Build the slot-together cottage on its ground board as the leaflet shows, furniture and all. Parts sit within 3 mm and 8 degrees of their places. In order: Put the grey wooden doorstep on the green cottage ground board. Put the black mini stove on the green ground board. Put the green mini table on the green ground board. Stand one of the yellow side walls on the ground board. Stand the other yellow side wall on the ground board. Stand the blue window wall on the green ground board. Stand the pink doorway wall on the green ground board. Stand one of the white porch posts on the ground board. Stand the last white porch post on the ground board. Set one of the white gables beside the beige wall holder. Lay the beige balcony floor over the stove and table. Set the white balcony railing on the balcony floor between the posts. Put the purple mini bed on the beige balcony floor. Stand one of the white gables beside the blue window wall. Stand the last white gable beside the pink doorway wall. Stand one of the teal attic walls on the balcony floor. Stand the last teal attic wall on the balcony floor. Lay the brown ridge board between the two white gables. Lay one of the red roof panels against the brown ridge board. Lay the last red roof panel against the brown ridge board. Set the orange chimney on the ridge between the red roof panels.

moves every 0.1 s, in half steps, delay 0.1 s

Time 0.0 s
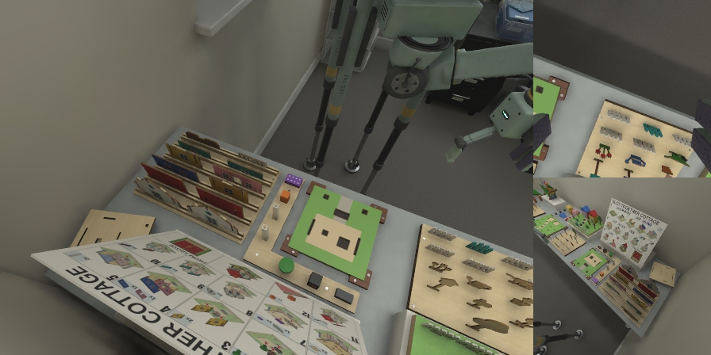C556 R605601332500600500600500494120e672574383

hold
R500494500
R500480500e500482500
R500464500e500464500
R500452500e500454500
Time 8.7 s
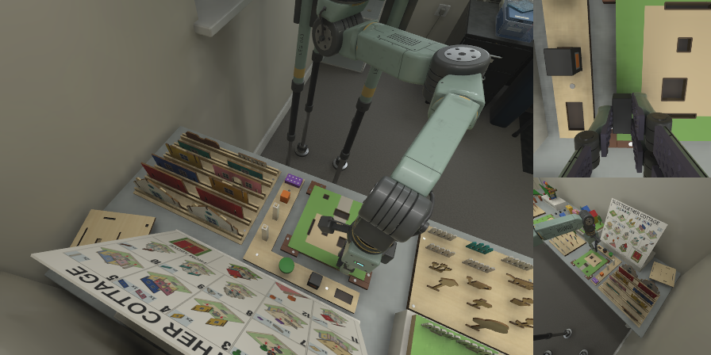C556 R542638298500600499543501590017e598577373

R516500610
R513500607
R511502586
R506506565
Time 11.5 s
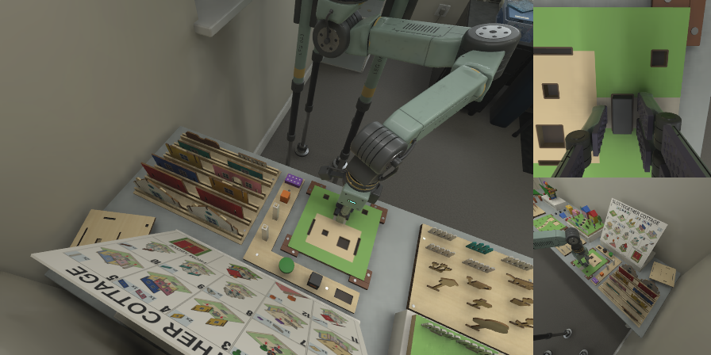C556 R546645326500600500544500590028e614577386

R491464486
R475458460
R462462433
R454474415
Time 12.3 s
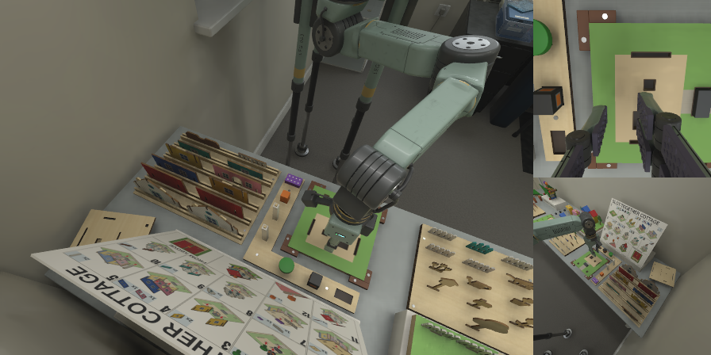C556 R531633300500600501543499590028e590575368

R458494416
R469502436
R483510461
R492518482
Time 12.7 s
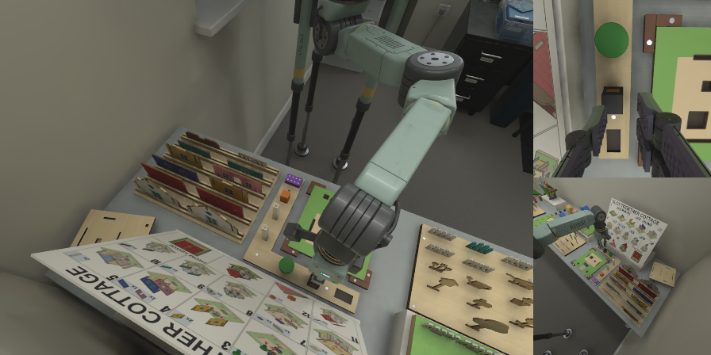C556 R524633286500600501543499590028e574578361

R500520496
hold
hold
hold
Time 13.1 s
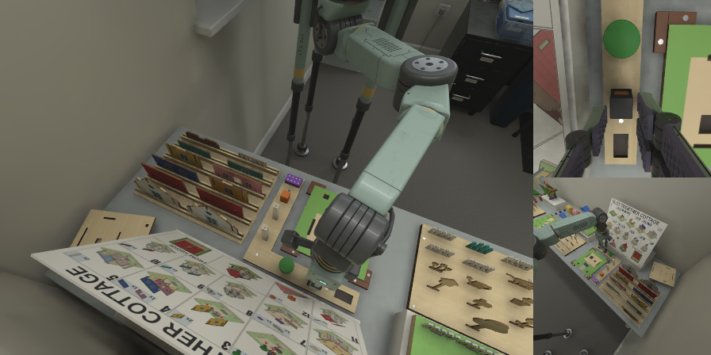C556 R524635286500600500543500590028e574579361

R499514497500500500512
R499530497
R498536499
R500530500
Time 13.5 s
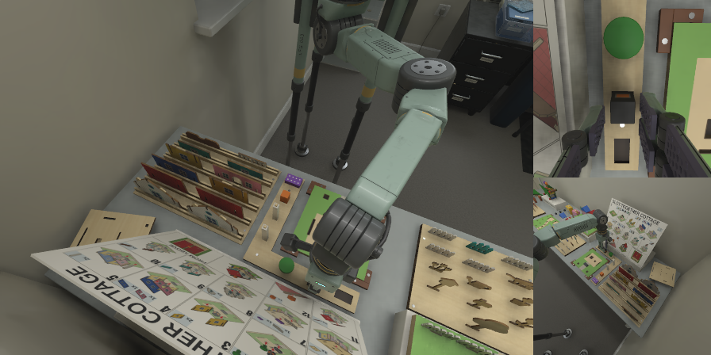C556 R524640285500600500543500590040e574581360

R500518500
hold
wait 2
R500500500500502500460
hold
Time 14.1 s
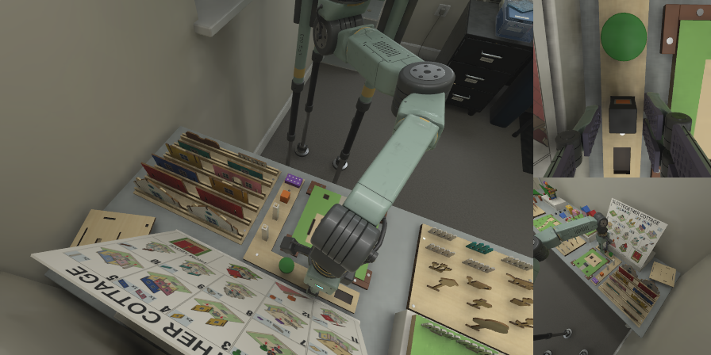C556 R524642285500600500543500590040e574582360

hold
hold
hold
hold
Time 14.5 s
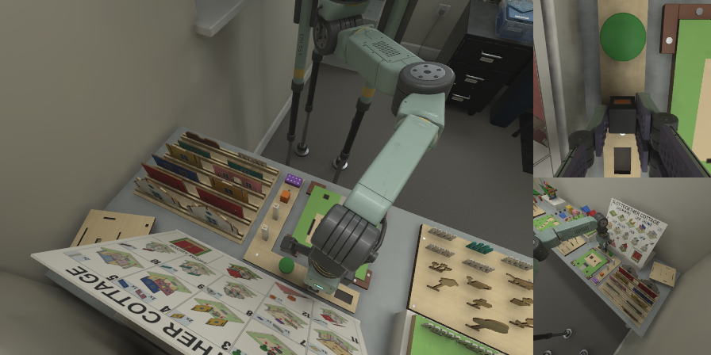C556 R524642285500600500543500590024e574582360

hold
hold
hold
hold
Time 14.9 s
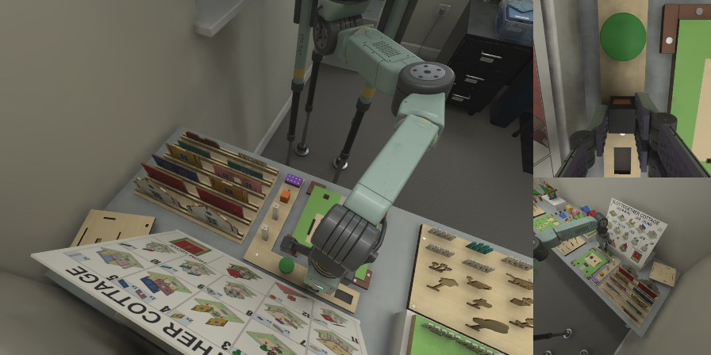C556 R524642285500600500543500590023e574582360

R502490501
R503472503
R517462517
R539466542
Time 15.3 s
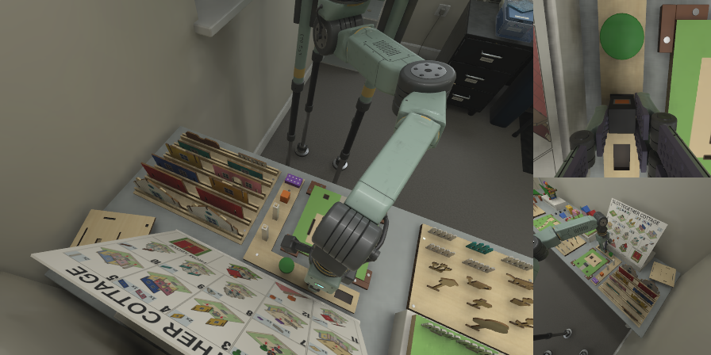C556 R524639286500600500544500590023e576580361

R563480564
R572490578
R568500577
R557506568503500499500
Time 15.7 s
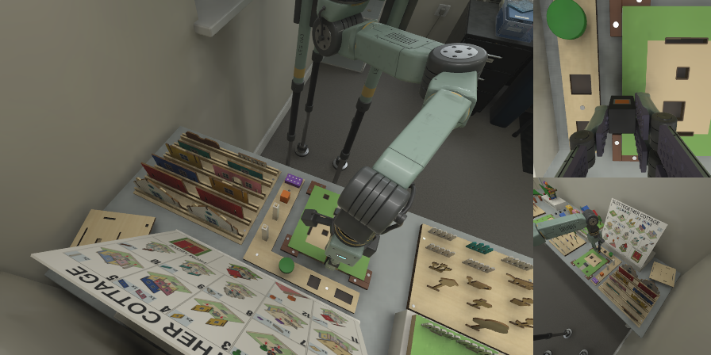C556 R537635299500600499543501590023e596576372

R537512547
R517518522
R506518507
hold
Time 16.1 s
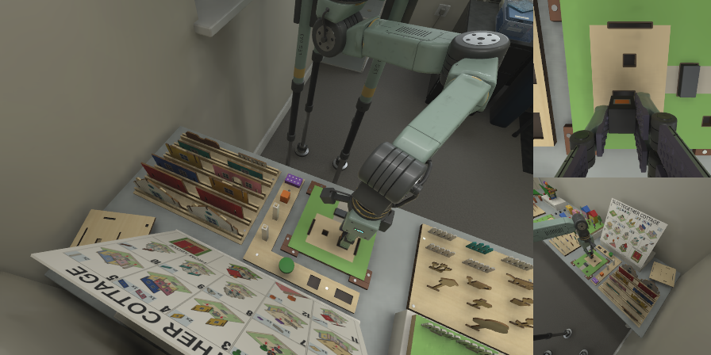C556 R544638307500600500544500590023e602576376

R500502500
hold
hold
R500504500
R500508500
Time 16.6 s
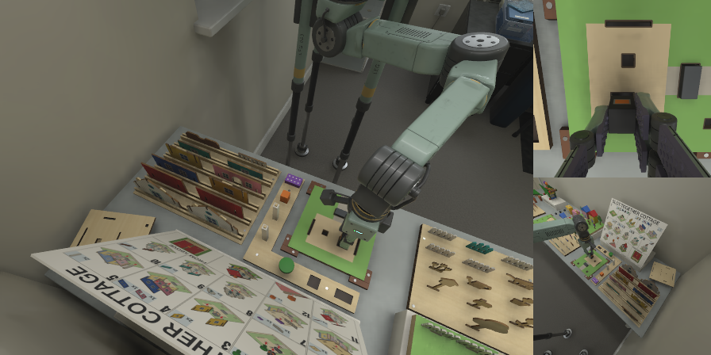C556 R544638307500600500544500590023e602576376

R502510501497500501500
R502508501
R500506500
R498506499
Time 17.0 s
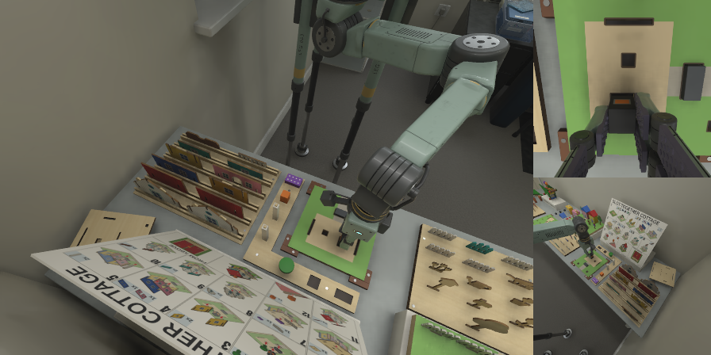C556 R544640307500600499543501590023e603577376

R498508499
R500508500
R500514500
R500516500
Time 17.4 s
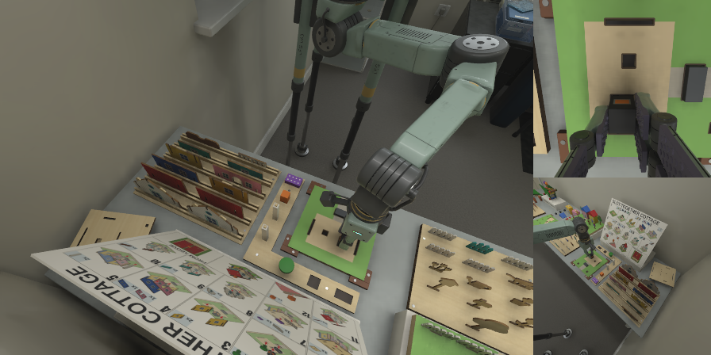C556 R544641307500600499544501590023e603578376

hold
R500504500
hold
hold
R500504500500500500527
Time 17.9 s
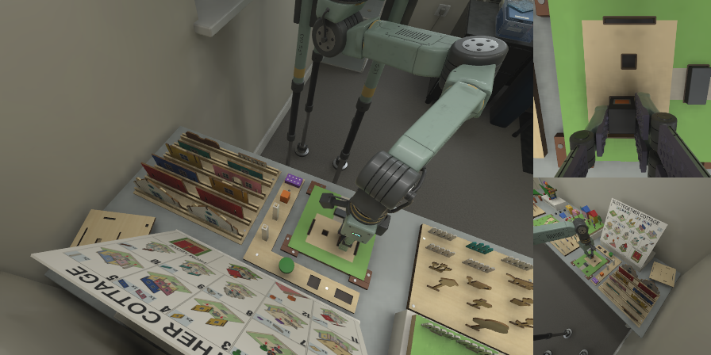C556 R544642307500600499544501590023e603578376

hold
hold
hold
hold
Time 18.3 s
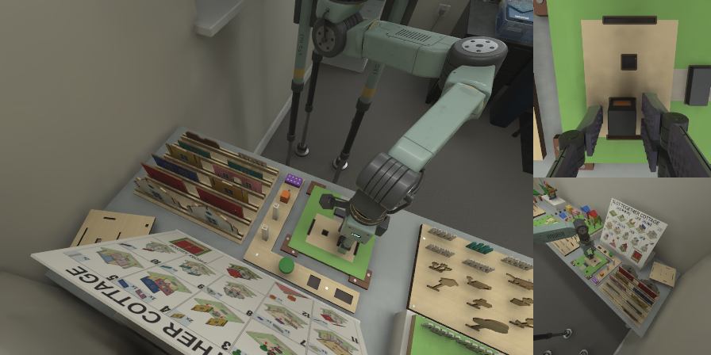C556 R544643307500600499544501590045e603579376

hold
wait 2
R500490500
R500474500
R496464499
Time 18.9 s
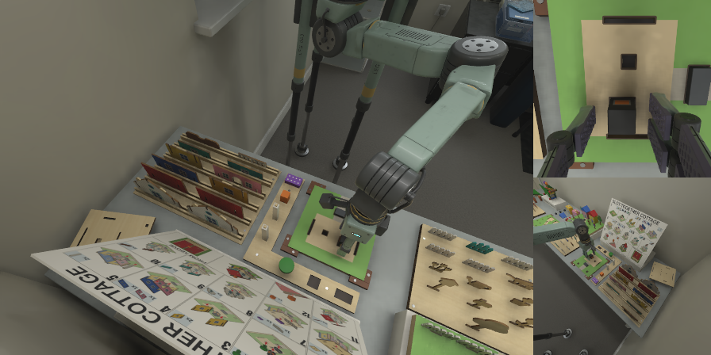C556 R544642307500600499544501590050e603577376

R486464497
R464472488
R436478477
R412484467
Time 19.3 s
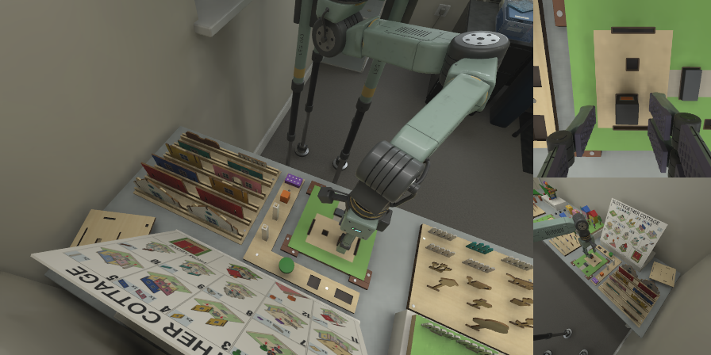C556 R539635306500600499544501590050e597575373

R403490463
R402492461500500500500
R407494459500500500500
R424498463
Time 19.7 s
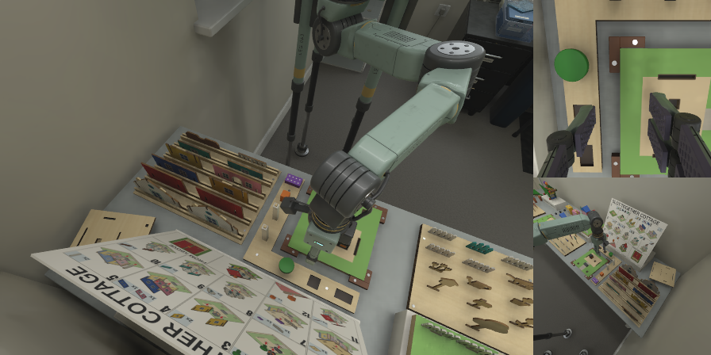C556 R519632298500600500543500590050e578575363

R445502471
R466508482
R486516492
R498518499
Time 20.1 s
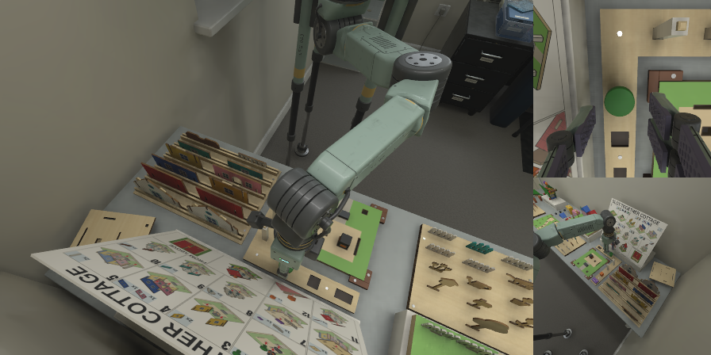C556 R509633293500600500544500590050e569577360

hold
hold
hold
hold
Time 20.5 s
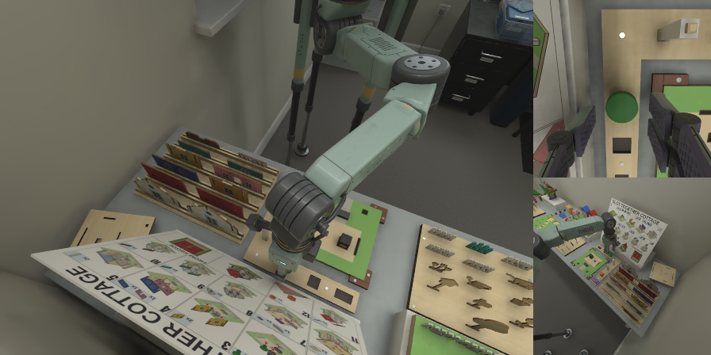C556 R509635293500600499544501590050e570578360

hold
R501500498
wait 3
R500514500502502501500
R499526502
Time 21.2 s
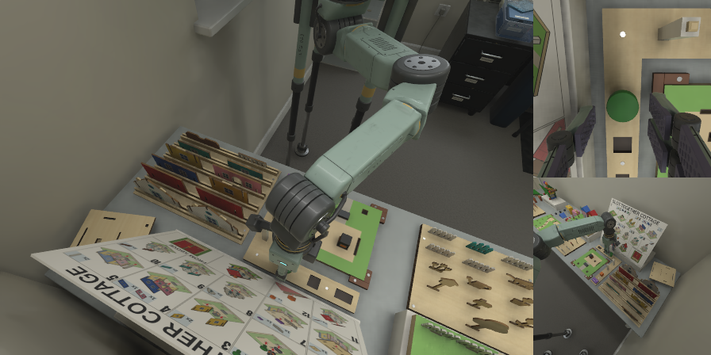C556 R509636293500600500544500590050e569578360

R499532502
R500524500
R500514500
hold
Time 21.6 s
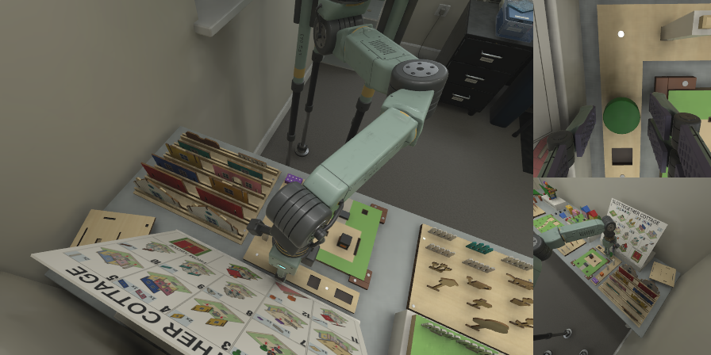C556 R509641293500600500544500590050e570581359

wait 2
R500502500500500500460
R500502500500500500460
R500500500500500500460
R500498500500500500460
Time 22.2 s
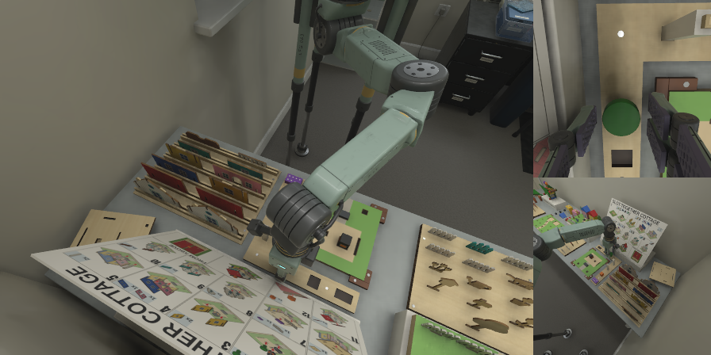C556 R509641293499600500544500590042e570581359

R500498500500500500462
hold
hold
hold
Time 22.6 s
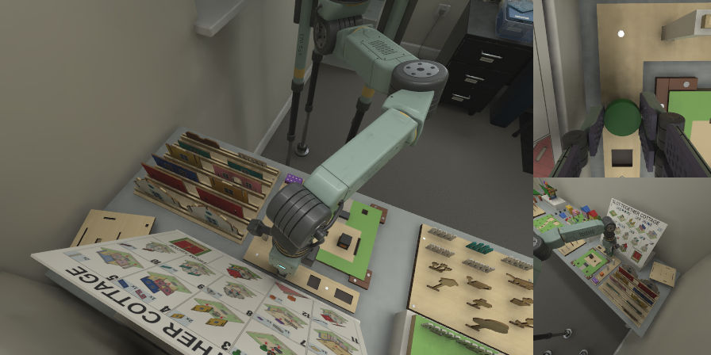C556 R509641293499600500544500590032e570581359

R500498500
R500486500
R504470501
R522462515
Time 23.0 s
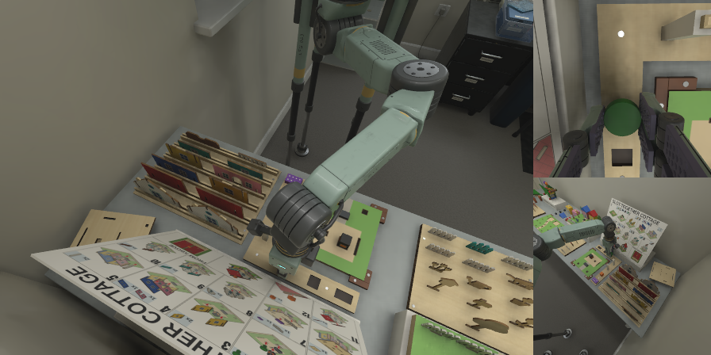C556 R509639293499600500544500590031e570579360

R543466532
R562476550
R571488560
R575496566
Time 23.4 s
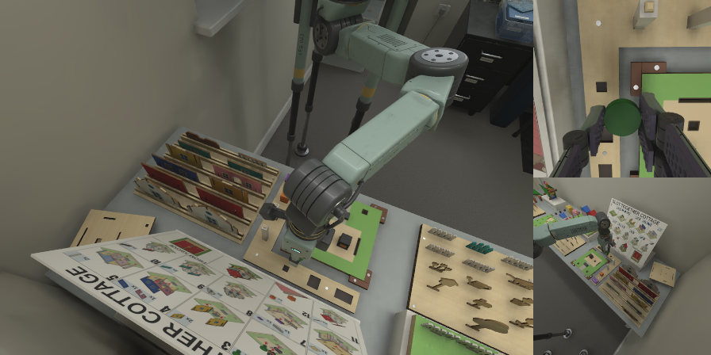C556 R518633300499600499544501590031e585575366

R569500564
R558508553503498499500
R545514537
R524520520
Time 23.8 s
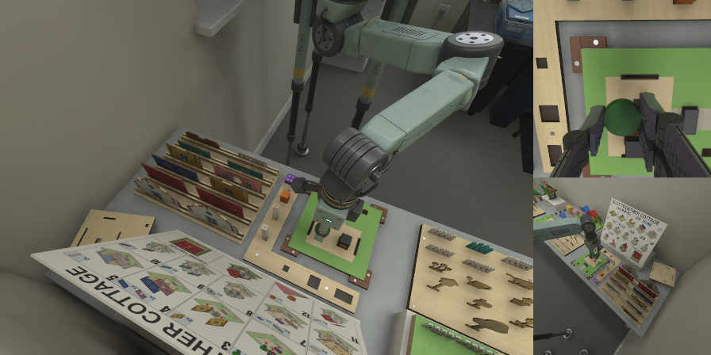C556 R532634312500600499544501590031e599574375

R508522507
hold
R500506500
hold
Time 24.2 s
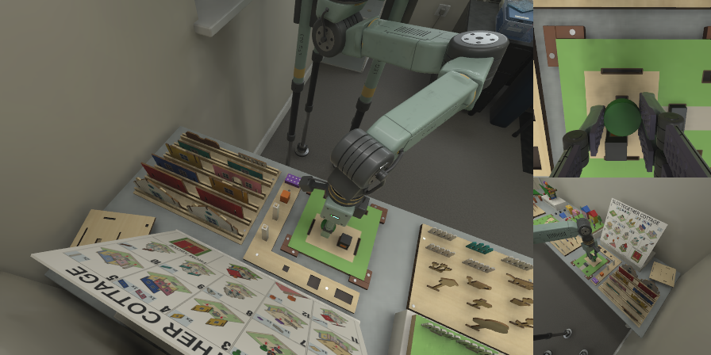C556 R534637314500600500543500590031e601575375

hold
R500504500
R501508498502500501500
R501510498
R500508500
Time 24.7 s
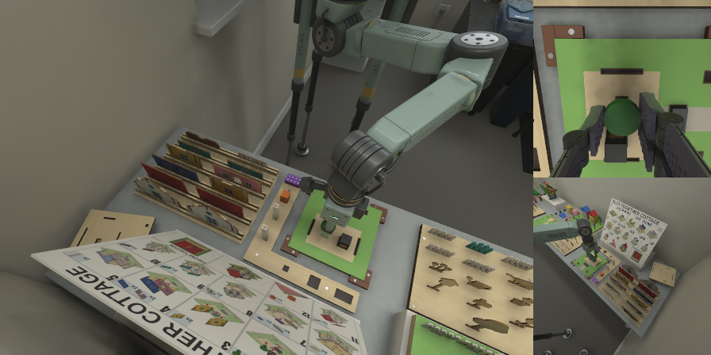C556 R534638314499600501543500590031e601576375

R500506500
R500506500
R500508500
R500508500
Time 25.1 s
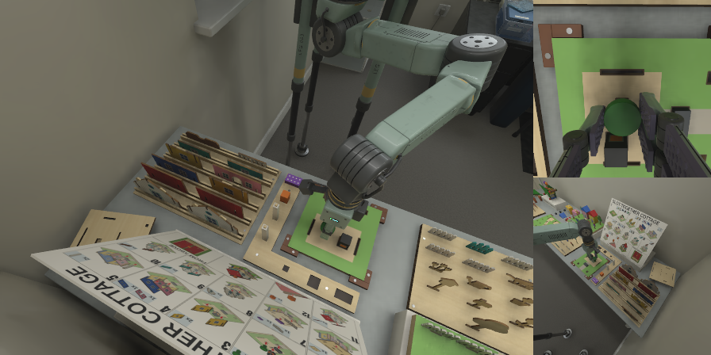C556 R534639314499600501543499590031e601576375

R500510500
R500510500
hold
hold
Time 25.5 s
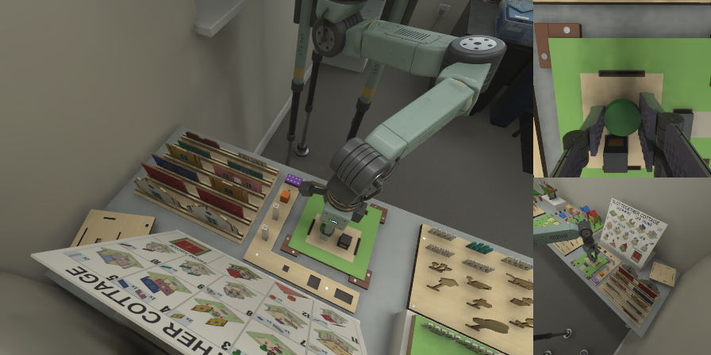C556 R534641314499600501543500590031e601577374

R500504500500500500512
hold
R500502500
hold
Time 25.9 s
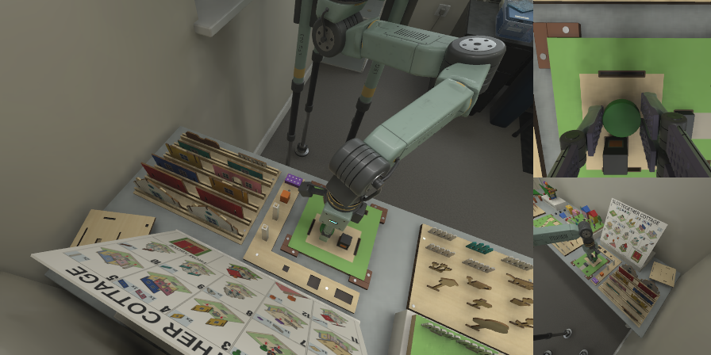C556 R534642314499600501543499590042e601577374

R500496500
R500482500
R497466501
R480450507
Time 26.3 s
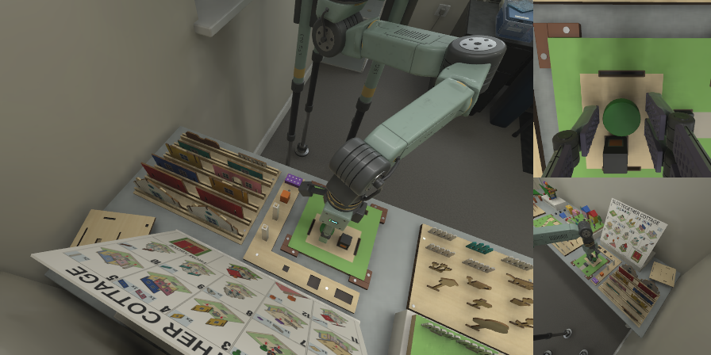C556 R534639314499600501543500590043e601576375

R457448515
R428456523
R410468531
R402476534501500498500
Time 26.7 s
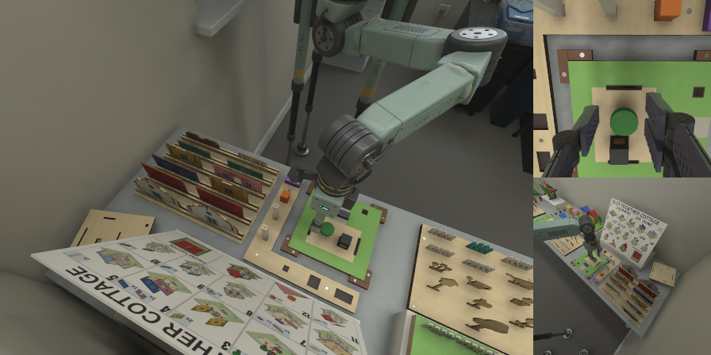C556 R523630318499600501543500590043e593570372

R399478537
R398478539
R401480542
R403484543
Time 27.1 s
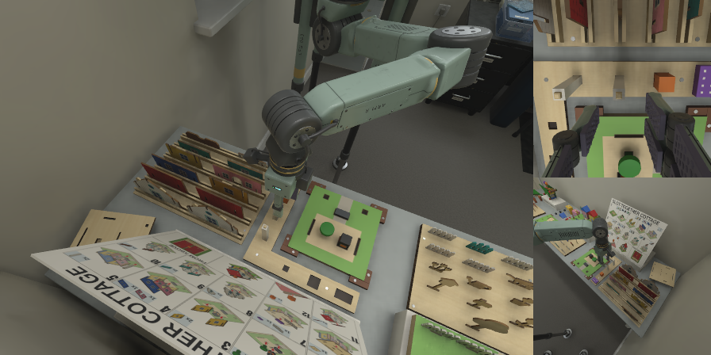C556 R502625325501600501543499590043e580567366

R402488545e431482483
R405492544
R412492542
R433496534
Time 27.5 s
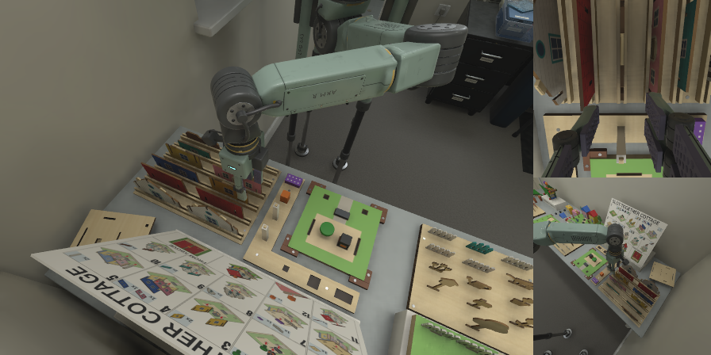C556 R482623335501600501543499590043e566564363

R454500523
R478510511
R492518503
R500514500
